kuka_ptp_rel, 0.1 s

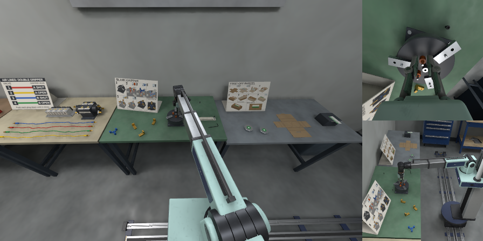R joints -13 90 163 169 0 -90 -95, 822 178 90, 0 0 -100, -95 -31 0, 21. Torso joints 691. Base. Head -1 47. Camera 35 169 821, 68 -1 -73, -2 -100 0

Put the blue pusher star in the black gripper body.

PTP_REL {A1 -0.38, A2 0.81, A3 0.1, A4 0.1, A5 0.00, A6 -0.83, A7 0.38}
